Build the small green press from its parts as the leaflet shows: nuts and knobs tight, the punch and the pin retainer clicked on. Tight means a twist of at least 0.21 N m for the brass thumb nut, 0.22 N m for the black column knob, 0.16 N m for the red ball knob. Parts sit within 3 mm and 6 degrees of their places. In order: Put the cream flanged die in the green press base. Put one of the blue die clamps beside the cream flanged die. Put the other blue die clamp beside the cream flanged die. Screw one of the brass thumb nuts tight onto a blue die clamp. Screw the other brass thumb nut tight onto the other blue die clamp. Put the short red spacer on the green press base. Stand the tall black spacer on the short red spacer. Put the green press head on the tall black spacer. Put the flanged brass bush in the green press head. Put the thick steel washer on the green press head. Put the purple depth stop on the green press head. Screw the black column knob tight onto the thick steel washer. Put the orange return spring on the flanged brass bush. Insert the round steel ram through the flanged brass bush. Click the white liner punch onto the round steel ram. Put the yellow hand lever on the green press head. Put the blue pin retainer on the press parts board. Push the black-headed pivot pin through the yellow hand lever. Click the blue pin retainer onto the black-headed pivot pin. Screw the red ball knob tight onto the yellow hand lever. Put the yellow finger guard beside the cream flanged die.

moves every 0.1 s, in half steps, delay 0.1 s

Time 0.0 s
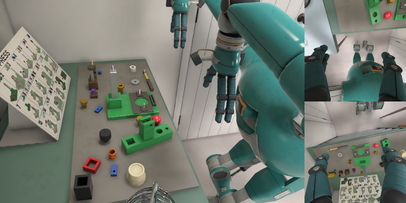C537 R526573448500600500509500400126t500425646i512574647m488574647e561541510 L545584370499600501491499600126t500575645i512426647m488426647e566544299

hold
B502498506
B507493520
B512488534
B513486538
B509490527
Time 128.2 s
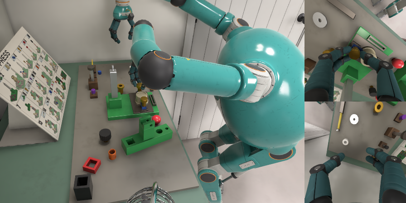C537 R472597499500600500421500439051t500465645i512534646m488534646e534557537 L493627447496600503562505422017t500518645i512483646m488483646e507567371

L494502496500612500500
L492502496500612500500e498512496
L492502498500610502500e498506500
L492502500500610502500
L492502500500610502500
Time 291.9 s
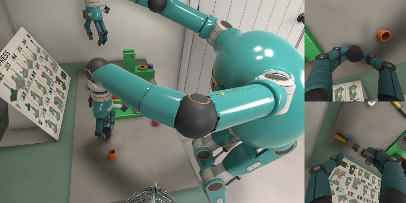C537 R442597491500600500577500436055t500463645i512535647m488536646e508560517 L467634385500600499484499401032t500525645i512477647m488475647e527575340

L498414506502500500500e505462510
L500400528502498500500t500486495i500510497m500512496
L503404552500496500500t500484495i500511497m500513496
L502410574500494500500t500482494i500513496m500514496
L503420584500492498500
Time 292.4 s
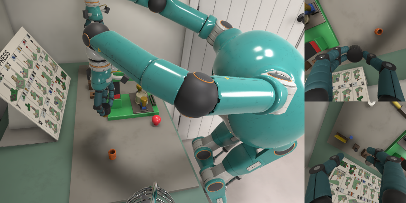C537 R442598491500600500577500436055t500463645i512535647m488536646e508560517 L467611393500600500486500401031t500525645i512477646m488475647e526565345

L503424588500492498500
L503424590500492500500e487458583
L503424590500492500500e491456591
L503424588500494500500e495460596
L502430582500494500500
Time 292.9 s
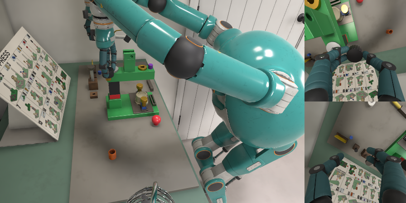C537 R442598491500600500577500436055t500463645i512535647m488536646e508561517 L468590417501600500494500400031t500525645i512477646m488475647e522555366

L504444570500494500500
L503478548500496500500
L501510524
L498524508
L498518500
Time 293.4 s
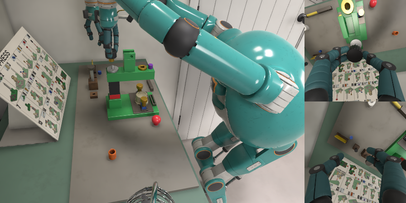C537 R442598491500600500577500436055t500463645i512535647m488536646e508561517 L469583430501600500497500400031t500525645i512477646m488475647e521551384

L500508500
hold
hold
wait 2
L502500498500498502500
L506500496500498506500
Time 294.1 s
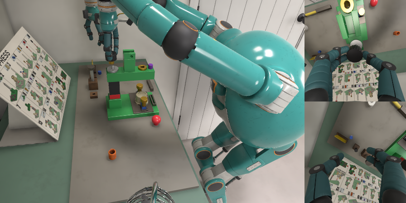C537 R442598491500600500577500436055t500463645i512535647m488536646e508561517 L469585430501600500497500400031t500525645i512477646m488475647e521552383

L510500493502500508500
L510502495
L504504500
L500506500
L500506500
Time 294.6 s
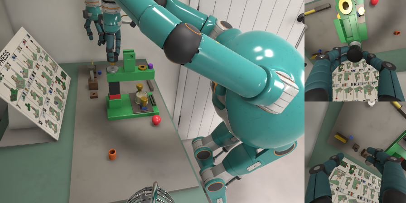C537 R442597491500600500577500436055t500463645i512535647m488536646e508561517 L470585429496600501497501400031t500525645i512477646m488475647e521552377

L500504500
L500504500
L500506500
L500506500
L500504500
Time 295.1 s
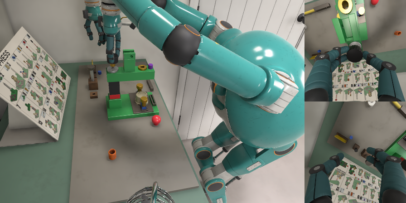C537 R442598491500600500577500436055t500463645i512535647m488536646e508561517 L470587429497600501497501400031t500525645i512477646m488475647e521552377

L500504500
L500504500
L500504500
hold
hold
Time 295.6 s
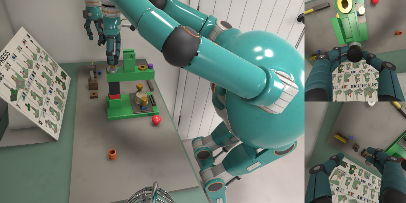C537 R442598491500600500577500436055t500463645i512535647m488536646e508561517 L470588429497600501497501400031t500525645i512477646m488475647e521553376

hold
L498502502498496496500t500489497i500508498m500509498
L496502504498488494500t500498500i500501500m500502500
L498500504498470494500t500501500i500499500m500499500e503492518
L500500502500452498500t500502500i500497500m500497500
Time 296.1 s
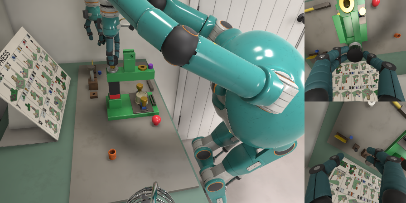C537 R442598491500600500577500436055t500463645i512535647m488536646e508561517 L470588430499600500504500400033t500526646i512477647m488475647e520553378

L500500502500432498500t500503500i500496500m500496500
L500500500500418498500i500496500
L500500502500412498500t500502499
L500500500500412500500i500497500e506488500
L500500500500420500500
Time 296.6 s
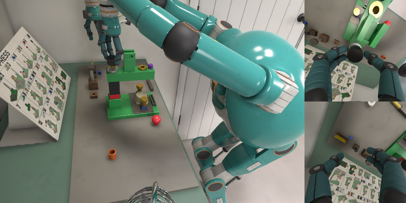C537 R442598491500600500577500436055t500463645i512535647m488536646e508561517 L470588430501600500567499425040t500530645i512473647m488471647e521552380

L500498500500432498500
L500500500500460498500
R500500500 L500500500500486500500t500500501
hold
hold
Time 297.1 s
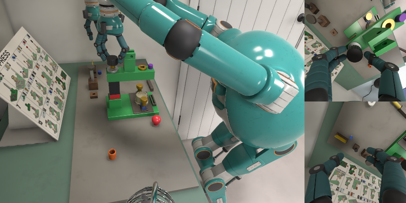C537 R442598491500600500577500436055t500463645i512535647m488536646e508561517 L470588430501600500591499458042t500530645i512471647m488471647e522550380

hold
L500502500500504500500t500495500i500504500m500505500
L500502500500508500500t500494500i500505500
L500500500500512500500t500494500i500505500m500506500
L500500500500518500500t500497500i500505500m500501500
L500500500500532500500t500500499i500505500
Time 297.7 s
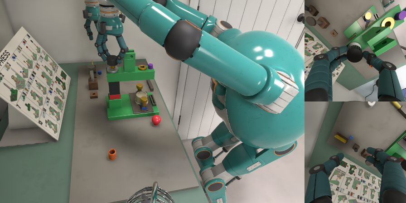C537 R442597491500600500577500436055t500463645i512535647m488536646e508561517 L470588430501600500588499453034t500526646i512475647m488474647e522550380

L500500500500548500500t500497499i500501500m500502499e500500502
L500500500500566500500t500489497i500506498m500509498
L500500500500578502500t500481494i500512496m500515496
L498500500500584502500t500476491i500516494m500518494
L498500500500586502500e498504500
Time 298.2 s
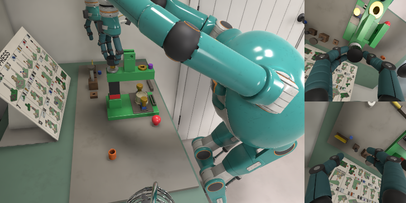C537 R442597491500600500577500436055t500463645i512535647m488536646e508561517 L470588430501600499555499417032t500525646i512477647m488476647e521552380

L498500502500586502500i500515495
L498500502500584502500
L498500502500580500500
L498498502500572500500e498504502
L498498504502546502500
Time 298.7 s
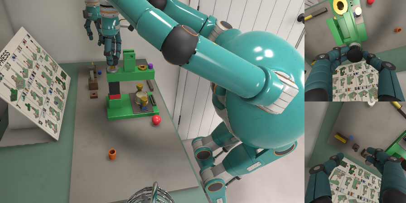C537 R442597491500600500577500436055t500463645i512535647m488536646e508561517 L470588429500600499481499402030t500525645i512478646m488476646e520554379

hold
hold
L498498504500500500500
hold
hold
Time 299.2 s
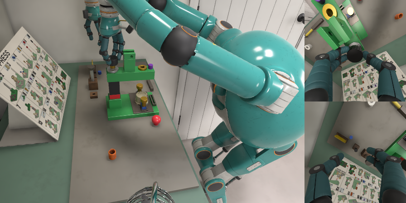C537 R442597491500600500577500436055t500463645i512535647m488536646e508561517 L470588429500600499462499408030t500525645i512478646m488476646e520554379

hold
L496498506502494500500t500481493i500512496m500514496
L496496508502486500500t500493498i500505499m500505499
L496496508500470500500t500501500i500499500m500499500
L496498506500452500500t500502500i500498500m500498500
L498498504500430500500t500502500i500496500m500496500e504490504
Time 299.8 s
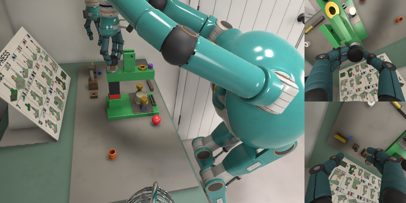C537 R442597491500600500577500436055t500463645i512535647m488536646e508561517 L470588430500600499471499404033t500527646i512478646m488476647e520554380

L500498502500416500500t500502500i500496500m500495500
L502498502502410500500t500501499
L502500502502408498500i500498500e504490500
L500500500500408498500
L500500500500410498500
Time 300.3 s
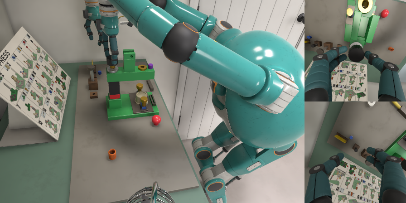C537 R442597491500600500577500436055t500463645i512535647m488536646e508561517 L470588431500600500543500410041t500531645i512473646m488471647e521552380

L500500500500416498500
L500500500500426498500i500499500
L500500500500456500500
L500500500500484500500i500499500
Li500499500
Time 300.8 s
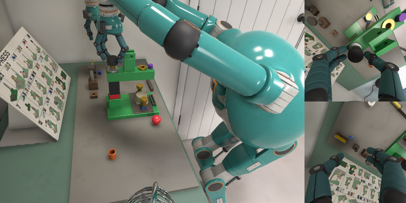C537 R442598491500600500577500436055t500463645i512535647m488536646e508561517 L470588431501600500590499457042t500530645i512472646m488471647e521551381

Lt500500501
hold
Lt500497500i500503500m500503500
L502502500500504500500t500495500i500505500m500505500e504496496
L504504498500508502500t500494500m500505500e502494492
L502502498498512502500t500495500i500505500m500505500e502496496
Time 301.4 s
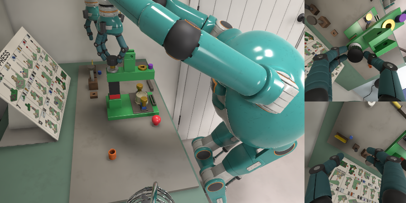C537 R442598491500600500577500436055t500463645i512535647m488536646e508561517 L470588430501600500590499456036t500528646i512474646m488474647e522550380

L500502498498516500500t500501500i500505500m500501500
L500502500500530500500
L500502498500546500500t500494498i500502499m500504499
L500500498500564500500t500484496i500507498m500510498
L500500500500578500500t500477492i500513495m500515495e500504500
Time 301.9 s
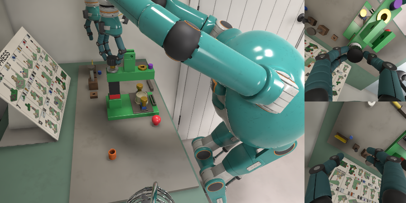C537 R442598491500600500577500436055t500463645i512535647m488536646e508561517 L470588430501600499574499432033t500526645i512477647m488475647e521551380

L498500500500584502500t500477491i500517494m500517494
L498498502500586502500
L498498502500586502500
L498498502500584502500m500516495
L498498502500582502500i500516495e500500500
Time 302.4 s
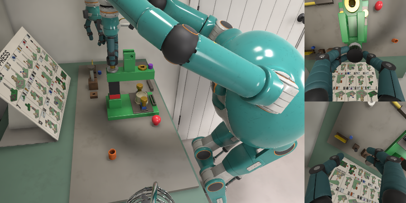C537 R442597491500600500577500436055t500463645i512535647m488536646e508561517 L470589430500600499505499400030t500525645i512478646m488476646e520553379

L498498504500576500500
L498498504500548500500
L498498504502518500500
hold
hold
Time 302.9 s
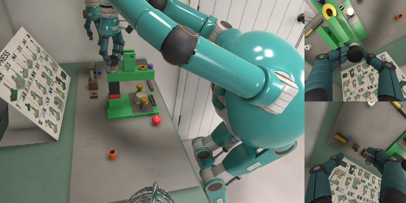C537 R442597491500600500577500436055t500463645i512535647m488536646e508561517 L470589429500600499462499408030t500525645i512478646m488476646e520554379

L498498504500500502500
L498498506500498502500t500487496i500509497m500509497
L498496506502492502500t500499500i500501500m500501500
L496494508502480502500t500501500i500499500m500499500
L496496506502462500500t500502500i500497500m500497500
L498498504500444500500t500502499i500496500m500495500
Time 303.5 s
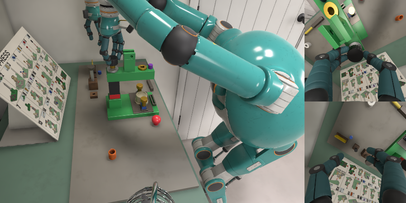C537 R442597491500600500577500436055t500463645i512535647m488536646e508561517 L470588430499600499467499405034t500527646i512477646m488476646e520554379

L500498502500426500500i500496500m500496500
L502498502500414498500e508488502
L502500500502410498500
L502500500502410498500
L500500500500410498500
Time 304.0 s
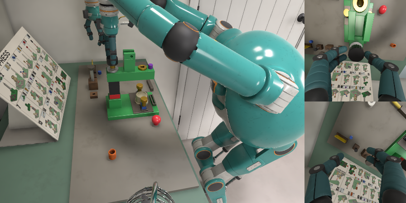C537 R442597491500600500577500436055t500463645i512535647m488536646e508561517 L470588431500600499534500406041t500530645i512473646m488471646e521552380

L500500500500412498500e504490502
L500500502500418500500i500499500
L500500500500436500500
L500502500500468500500
L500500500
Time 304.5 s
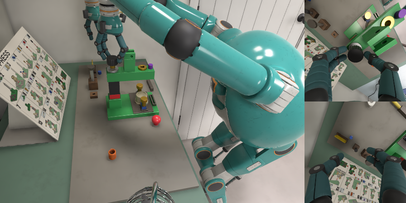C537 R442597491500600500577500436055t500463645i512535647m488536646e508560517 L470588431500600500589500454041t500530645i512472646m488471646e522550380

hold
Lt500500501
hold
Lt500496500i500505500m500505500
L502502498500504498500t500495500
L502502496500508498500t500494500
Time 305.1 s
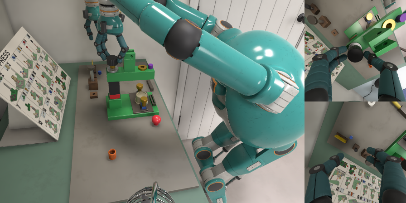C537 R442598491500600500577500436055t500463645i512535647m488536646e508560517 L470588431500600500590500457038t500528646i512473646m488473646e522550380

L500502496500512498500t500499500i500505500m500499500
L500502498500522500500t500501500i500505500
L500502500500538500500t500492498i500505499m500506499
L500500498500556500500t500484495i500509497m500512497
L500500498500572502500t500488496i500506498m500509498e498502500
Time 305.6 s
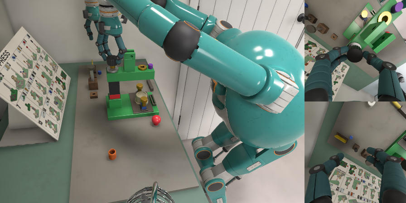C537 R442598491500600500577500436055t500463645i512535647m488536646e508560517 L470588430501600500578499437033t500526646i512477647m488474647e521551380

L498500500500582502500t500487496i500508498m500509498
L498500500500584502500t500485495i500510497m500511497
L498500500500584502500t500483494i500512496m500512496e498502500
L498500500500586502500t500481493i500513496m500514496
L498498502500584502500t500479492i500514495m500515495
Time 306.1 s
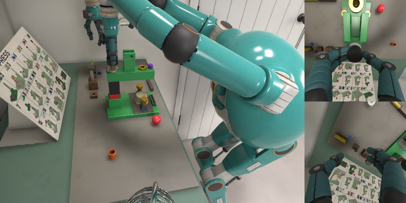C537 R442597491500600500577500436055t500463645i512535647m488536646e508561517 L470588430500600499514499401031t500525645i512478646m488475646e521552379

L498498502502580500500t500478491i500515495m500516495
L498498504502564500500
L498498504500532500500t500478492
L498498504500510502500
hold
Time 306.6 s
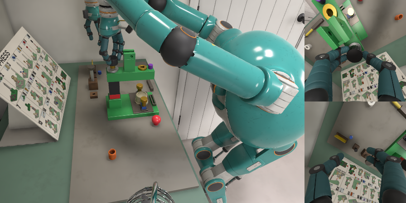C537 R442597491500600500577500436055t500463645i512535647m488536646e508561517 L470589429501600499462499407031t500524645i512478646m488475646e520554379

hold
hold
L498498506502494500500t500487496i500509498m500510498
L496496508502486500500t500498500i500502500m500502500
L496496508500470500500t500501500i500499500m500499500e506490508
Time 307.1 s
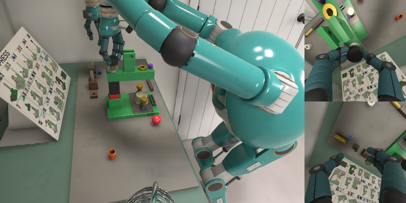C537 R442597491500600500577500436055t500463645i512535647m488536646e508561517 L470588429500600499464499407031t500525645i512478646m488475646e520555379

L498498506500452500500t500502500i500497500m500497500
L498500504500430500500t500502500i500496500m500496500
L500500502500416498500t500501499m500497500
L502498502500410498500e506490502
L502498502500410500500
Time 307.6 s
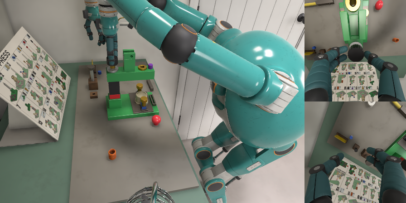C537 R442598491500600500577500436055t500463645i512535647m488536646e508561517 L469588430501600499520499402040t500530646i512474647m488472647e520553381

L502500500500410500500
L500502500500412498500
L500500500500416498500e504492502
L500500502500426498500i500498500
L500498500500454500500t500501500
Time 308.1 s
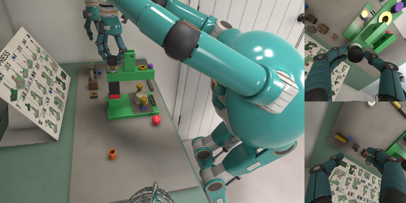C537 R442598491500600500577500436055t500463645i512535647m488536646e508561517 L470588431501600500584499446040t500530645i512473647m488472647e521551381

hold
hold
hold
hold
L502502498500504500500t500496500i500505500m500505500
L502502496500508500500
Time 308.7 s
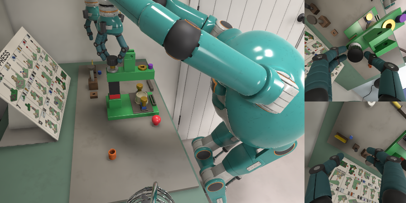C537 R442598491500600500577500436055t500463645i512535647m488536646e508561517 L470588431501600500590499457041t500530645i512471647m488472647e522550381

L502502496500512500500t500496500i500505500m500505500
L502502498500516500500t500496500i500505500m500499500
L500500500500530500500t500496501i500501500m500499500
L500500500500548500500t500494498i500507498m500507498
L500500500500566500500t500487495i500513496m500514496e500502502
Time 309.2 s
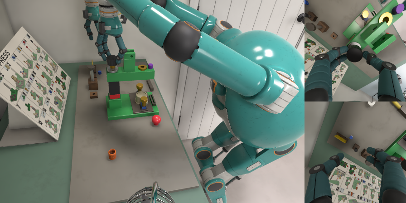C537 R442597491500600500577500436055t500463645i512535647m488536646e508561517 L470588430501600500580499440034t500526646i512475647m488473647e521551380

L500502500500578502500t500486495
L500500500500584502500t500486495i500513496
L500500500500586502500m500512497
L498500500500586502500e498504500
L498500500500586500500t500485495
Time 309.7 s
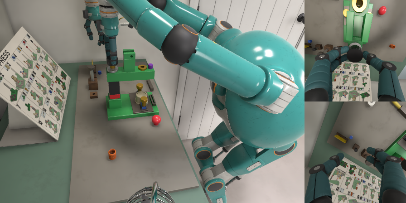C537 R442597491500600500577500436055t500463645i512535647m488536646e508561517 L470589430500600499520499402031t500525645i512477646m488476646e520553379

L498500500500582500500
L498500502502572502500t500483494i500514496m500513496
L500500502502544502500t500484495i500513496m500512497
L500500502500516500500t500482494i500514496m500514497
Lt500480493i500516495m500515496
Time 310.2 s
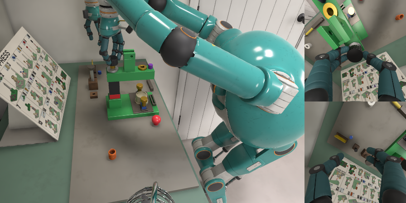C537 R442597491500600500577500436055t500463645i512535647m488536646e508561517 L470589430500600500463500407031t500525645i512477646m488476646e520555379

L500500502500500500500t500479492m500516495
Lt500484494i500512496m500512496
L498498502500496500500t500494499i500504499m500504499
L498498504500486500500t500501500i500499500m500499500
L498498504500470502500t500502500i500498500m500498500e504490502
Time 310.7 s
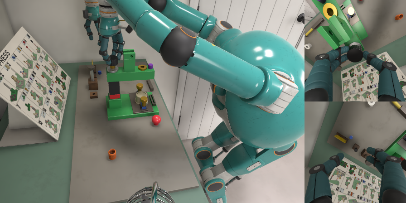C537 R442597491500600500577500436055t500463645i512535647m488536646e508561517 L470588430500600499464499407032t500526645i512477646m488476647e520555379

L500500502500452500500t500503500i500496500m500496500
L500500500500432498500m500496500
L502500500500418498500t500501500i500497500
L502498500500412500500e504488500
L500500500500410500500
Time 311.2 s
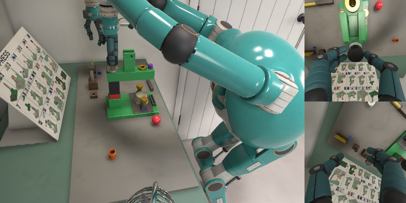C537 R442598491500600500577500436055t500463645i512535647m488536646e508561517 L470588430500600499520499402040t500530645i512473647m488472647e520553380

L500500500500410498500i500499500m500499500
L500502500500412498500i500498500
L500500500500416500500e506488500
L500500500500426500500
L502498500500456500500t500501500
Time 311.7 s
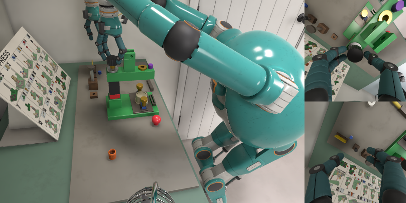C537 R442598491500600500577499436055t500463645i512535647m488536646e508561517 L470588430500600499584499446041t500530645i512471647m488471647e521551380

L500500500500484500500
L500500500
hold
hold
L500502500502504498500t500496500i500504500m500504500
L500502500502508498500t500495500i500505500m500505500
